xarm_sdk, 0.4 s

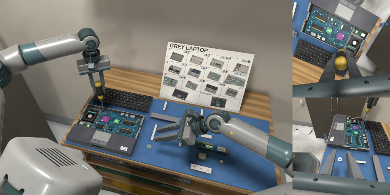R 467 -183 940, 15 78 -61, 98 -19 -1, 32. L 655 100 996, 0 0 -100, -39 92 0, 29. Base. Camera -56 -180 1696, 69 6 -72, 8 -100 0
right.set_servo_cartesian([467.2, -183.2, 939.9, -179.3, -52.3, 78.3])
right.set_gripper_position(212)
left.set_servo_cartesian([654.9, 100.5, 995.5, 180.0, -0.2, -156.7])
left.set_gripper_position(190)
base.move(0.0, 0.0, 0.0)

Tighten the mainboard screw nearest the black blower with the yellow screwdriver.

right.set_servo_cartesian([467.4, -183.2, 939.9, -179.2, -52.3, 78.3])
left.set_servo_cartesian([653.8, 98.6, 994.6, 180.1, -0.3, -215.3])
left.set_gripper_position(130)
base.move(0.0, 0.1, 0.0)
